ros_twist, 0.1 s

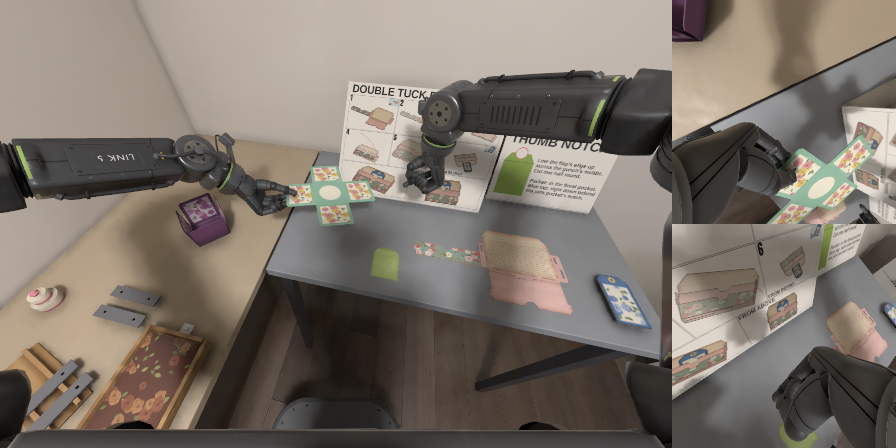R 581 -168 137, 5 60 -80, 2 -80 -60, 0, tips 18 36 68, 15 37 103, 5 36 62, -8 33 56, -19 32 50. L 536 99 148, 12 -98 -13, -1 -13 99, 0, tips 13 -34 104, 20 -44 105, 6 -43 105, -8 -36 47, -19 -35 42. Base. Head 0 50. Camera 132 1 533, 64 0 -77, 0 -100 0

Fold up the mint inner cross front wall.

right_twist: {linear: {x: 0.000, y: 0.000, z: 0.000}, angular: {x: 0.00, y: 0.00, z: 0.00}}
right_gripper: {position: 0.000}
right_thumb: {thumb_x: 0.000, thumb_y: 0.000, thumb_z: 0.000}
right_index: {index_x: 0.000, index_y: 0.000, index_z: 0.000}
right_middle: {middle_x: 0.000, middle_y: 0.000, middle_z: 0.000}
right_ring: {ring_x: 0.000, ring_y: 0.000, ring_z: 0.000}
right_little: {little_x: 0.000, little_y: 0.000, little_z: 0.000}
left_twist: {linear: {x: 0.081, y: -0.043, z: -0.144}, angular: {x: 0.30, y: -0.01, z: -0.42}}
left_gripper: {position: 0.000}
left_thumb: {thumb_x: 0.000, thumb_y: 0.000, thumb_z: 0.000}
left_index: {index_x: 0.000, index_y: 0.000, index_z: 0.000}
left_middle: {middle_x: 0.000, middle_y: 0.000, middle_z: 0.000}
left_ring: {ring_x: 0.000, ring_y: 0.000, ring_z: 0.000}
left_little: {little_x: 0.000, little_y: 0.000, little_z: 0.000}
cmd_vel: {linear: {x: 0.000, y: 0.000}, angular: {z: 0.00}}
head: {pan: 0.00, tilt: 0.00}
